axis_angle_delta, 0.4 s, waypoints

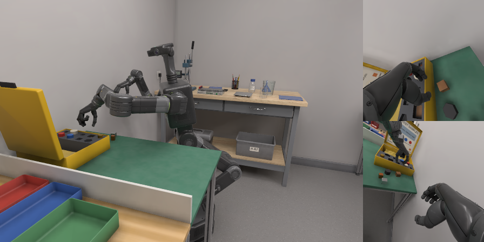R 393 -285 982, 18 21 -96, 83 50 26, 48, tips 15 15 124, 21 78 125, 4 79 125, -13 79 121, -27 81 109. L 558 73 899, 4 0 -100, -99 15 -4, 37, tips 15 -22 124, 24 -73 126, 6 -75 125, -10 -40 66, -21 -39 60. Base. Camera 258 1408 1307, -17 -94 -29, -98 18 2

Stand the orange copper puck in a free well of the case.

right position: 0.0 0.0 0.0; gripper: 4.9; thumb: 0.0 0.0 0.0; index: 0.0 0.0 0.0; middle: 0.0 0.0 0.0; ring: 0.0 -0.1 0.0; little: 0.0 -0.1 0.1
left position: -9.9 -2.6 -3.1; rotation: 0.01 -0.12 -0.99 2.3; gripper: 3.6; thumb: 0.0 0.0 0.0; index: 0.0 0.1 0.0; middle: 0.0 0.2 0.0; ring: 0.0 0.0 0.0; little: 0.1 0.0 0.0
base: 0.0 0.0 0.0
